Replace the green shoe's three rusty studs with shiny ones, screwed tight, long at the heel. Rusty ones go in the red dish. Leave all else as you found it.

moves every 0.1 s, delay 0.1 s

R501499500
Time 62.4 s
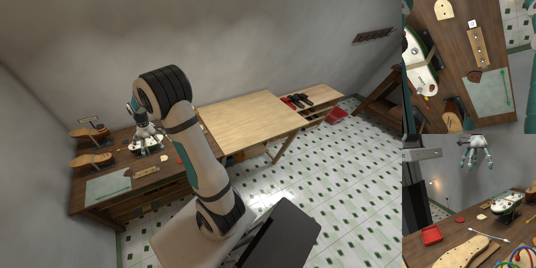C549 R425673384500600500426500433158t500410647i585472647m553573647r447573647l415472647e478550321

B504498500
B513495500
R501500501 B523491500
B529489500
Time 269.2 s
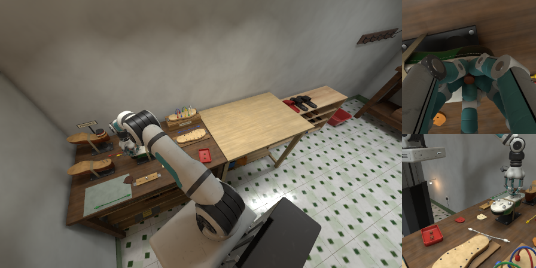C549 R384713394500600500415500552009t500488647i512495646m508510646r493511646l488496647e449595337

R501501500500449501500
R501501500500449501500
R501501500500449500500i494502497m494496497r504493496
R501501500500448500500
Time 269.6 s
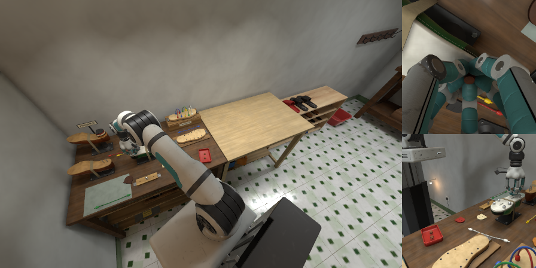C549 R384713394500600500402500478009t500488647i512495646m508510646r493511646l488496646e449595337

R501501499500448500500
R501501499500449500500
R501501499500449500500
R502501499500449501500
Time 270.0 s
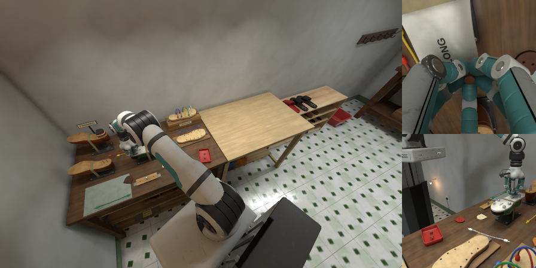C549 R384713394500600500446500416009t500488647i512496646m508511647r493511646l488496646e449595337

R502501499500449501500i494502496m494495496l508503495
R502501499500448500500
R501501499500448500500
R501501499500449500500
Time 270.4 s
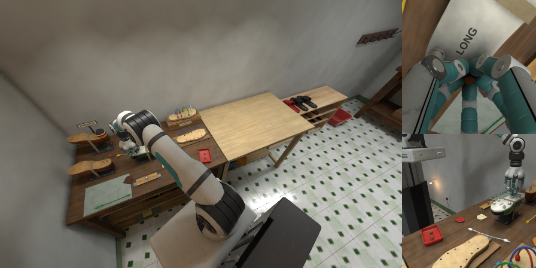C549 R384713394500600500520500402009t500488647i512496646m508511646r493511646l488496646e449595337

R502501499500455500500
R502501500500474500500
hold
hold
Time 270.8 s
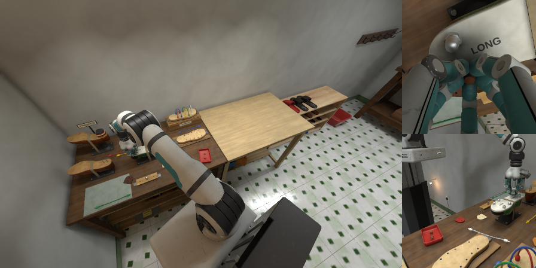C549 R384713394500600500558500418009t500488647i512496646m508511646r493511646l488496646e449595337

R502498499
R503493499
R508481500500500500500m494495496r504492495l508503496
R516472502500501500500t500506497i493502497m494493496r504492495l508503496
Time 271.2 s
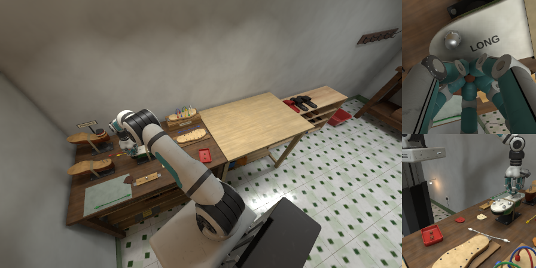C549 R385709393500600500558500418008t500489646i512496646m507511646r493510646l489497645e450591336

R532475504500504500500i492502496m494493495r505492495
R547484505500506500500m496492495r505494495
R553492505500507500500i492504495m496491495r506495496l506502497
R554498505500508500500
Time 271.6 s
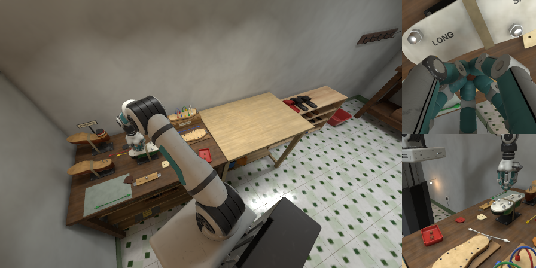C549 R403702396499600500551501414007t500489646i512495646m506511646r493508645l490497645e459577337

R554501505500508500500
R555501506500508499500m496490494
R555502506500509499500
R554503505499509500500
